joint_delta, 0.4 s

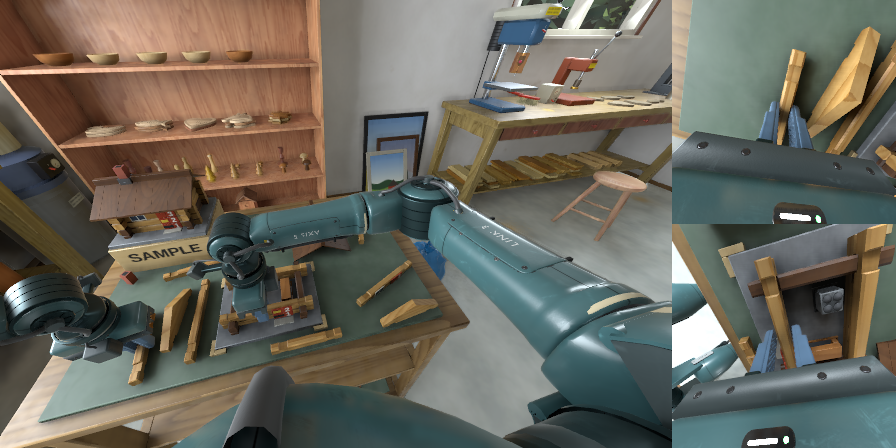R joints 81 4 -94 91 -99 86 -2, 388 67 58, 0 -1 -100, 100 -1 0, 23. L joints 98 70 -121 122 -110 65 66, 391 309 28, 17 3 -99, 16 -99 0, 14. Torso joints 363. Base. Camera 112 -21 500, 74 -19 -64, -25 -97 0

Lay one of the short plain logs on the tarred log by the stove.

R505520517524508493501500 L517510511510519521485495 B500500500
